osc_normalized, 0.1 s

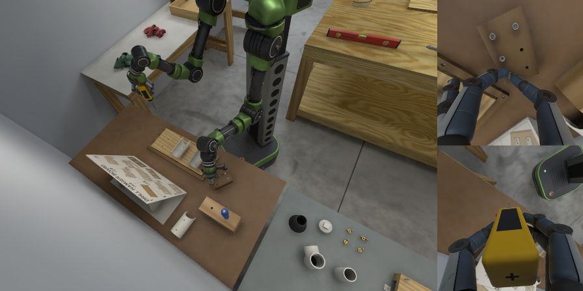R 587 -149 1094, -1 0 -100, -92 39 1, 35, tips 0 -26 144, 12 26 146, -12 27 146. L 492 416 892, 0 0 -100, 51 86 0, 41, tips 0 9 146, 12 -10 147, -12 -90 139. Base. Camera 565 839 1907, -16 -49 -86, -87 49 -11

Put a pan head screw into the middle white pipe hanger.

[0.000, 0.000, 0.000, 0.000, 0.000, 0.000, 0.68, 0.000, 0.000, 0.000, 0.000, 0.000, 0.000, 0.000, 0.000, 0.000, 0.000, 0.000, 0.000, 0.000, 0.000, 0.000, 0.31, 0.000, 0.038, 0.011, 0.000, -0.054, 0.012, 0.000, 0.011, 0.004, 0.000, 0.000, 0.000]
